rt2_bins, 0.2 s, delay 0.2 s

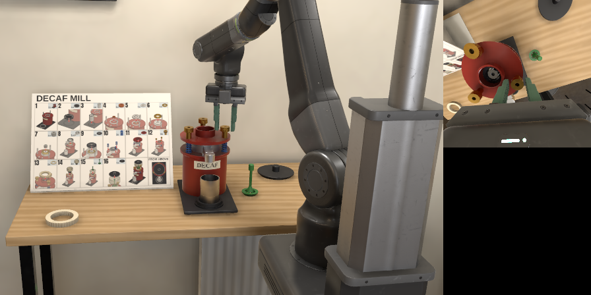R 550 141 216, 0 0 -100, -29 -96 0, 35. Base. Camera -926 435 652, 93 -18 -32, -18 -98 3

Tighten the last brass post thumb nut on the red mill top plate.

0 128 128 128 128 128 212 174 128 128 128
